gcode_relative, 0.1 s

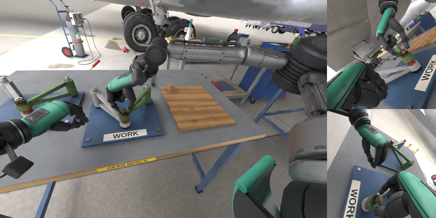R 500 -116 93, 0 -1 -100, 62 78 0, 14, tips 15 27 124, 15 68 125, 6 43 73, -10 41 64, -22 40 58. L 532 10 56, 36 -47 -80, -48 65 -60, 0, tips 15 -41 123, 21 -51 125, 4 -50 125, -12 -51 122, -27 -53 110. Base. Head -31 30. Camera 168 -47 372, 63 -45 -64, -51 -86 11

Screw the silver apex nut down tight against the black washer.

T1 G91 G1 X0.5 Y-0.1 Z-0.1 A0.0 B-0.1 C10.9 S13.5
